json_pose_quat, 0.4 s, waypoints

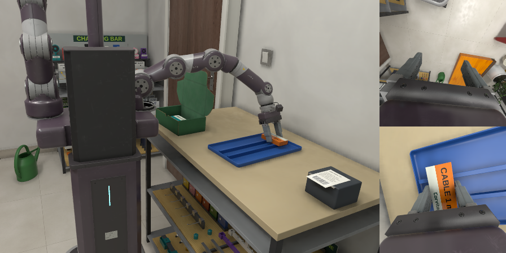R -157 -749 37, -36 -15 -92, -16 98 -9, 55. L 318 189 195, 14 2 -99, -7 100 1, 94. Base. Camera -1203 133 544, 86 -38 -34, -39 -92 4
{"right": {"position": [-0.157, -0.749, 0.037], "rotation": [0.189, 0.071, -0.977, 0.062], "gripper": 0.055}, "left": {"position": [0.318, 0.189, 0.195], "rotation": [0.073, -0.036, 0.997, 0.009], "gripper": 0.094}, "base": [0.000, 0.000, 0.000]}

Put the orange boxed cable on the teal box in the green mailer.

{"right": {"position": [-0.150, -0.740, 0.098], "rotation": [0.188, 0.069, -0.978, 0.060], "gripper": 0.052}, "left": {"rotation": [0.072, -0.036, 0.997, 0.008]}, "base": [0.000, 0.000, 0.001]}
